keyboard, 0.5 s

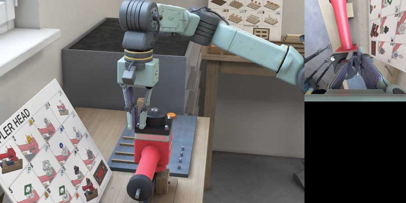R -23 428 1039, 0 100 0, -96 0 26, 10. Base. Camera 628, 1 34 94, 100 -3 0

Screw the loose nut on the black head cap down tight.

> a3 w3 e35 z15
